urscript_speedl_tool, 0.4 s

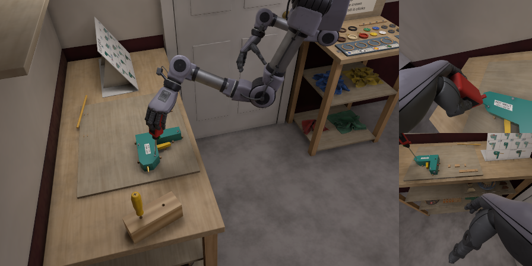R 221 796 1312, 26 82 -51, -91 39 16, 96, tips 15 -12 123, 26 105 124, 5 106 125, -16 106 122, -40 102 103. L -187 762 887, -18 98 -4, 50 13 86, 35, tips 9 -24 123, 23 -72 125, 5 -75 125, -12 -66 122, -32 -66 109. Base. Camera 1846, -2 68 73, 100 4 0

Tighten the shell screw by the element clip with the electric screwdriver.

speedl(in_tool([0.000, 0.000, 0.000, 0.00, 0.00, 0.00]), a=5) # right
rq_move(0) # right
set_thumb([0.000, 0.000, 0.000]) # right
set_index([0.000, 0.000, 0.000]) # right
set_middle([0.000, 0.000, 0.000]) # right
set_ring([0.000, 0.000, 0.000]) # right
set_little([0.000, 0.000, 0.000]) # right
speedl(in_tool([-0.083, 0.079, 0.010, 0.49, 0.51, 0.00]), a=5) # left
rq_move(202) # left
set_thumb([0.002, 0.000, -0.003]) # left
set_index([0.000, 0.000, 0.000]) # left
set_middle([0.000, 0.000, 0.000]) # left
set_ring([0.000, 0.000, 0.000]) # left
set_little([0.000, 0.000, 0.000]) # left
set_base([0.000, 0.000, 0.000])
